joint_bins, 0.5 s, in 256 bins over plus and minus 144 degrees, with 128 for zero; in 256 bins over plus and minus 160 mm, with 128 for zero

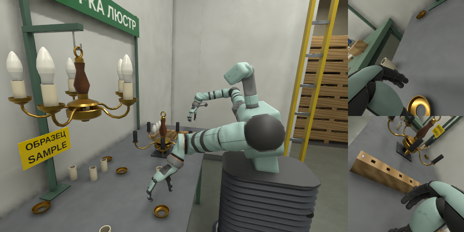R joints 75 110 -72 97 161 -70 -50, 462 -439 121, 0 0 -100, 50 87 0, 46, tips 13 10 105, 20 68 105, 5 68 106. L joints 32 112 -33 130 82 -83 129, 431 446 69, 0 0 -100, -63 -77 0, 74, tips 13 4 105, 20 -82 106, 6 -82 105. Torso joints 155. Base. Camera 246 972 498, 25 -94 -24, -96 -26 2

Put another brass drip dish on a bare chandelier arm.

128 128 128 128 128 128 128 146 128 128 128 128 128 128 128 128 128 127 126 127 126 130 121 138 233 128 128 128 128 128 128 128 128 128 128 128 128 128
